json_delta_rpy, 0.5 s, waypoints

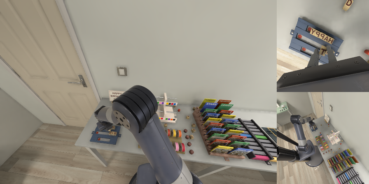R 346 413 85, 14 10 -99, 67 -74 2, 26. Base. Camera 25 164 729, 76 7 -65, 10 -100 0

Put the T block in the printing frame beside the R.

{"arm": {"position": {"x": -11.4, "y": 34.4, "z": -18.4}, "rotation": {"roll": 0.6, "pitch": 0.3, "yaw": -3.6}, "grip": 0.01}}
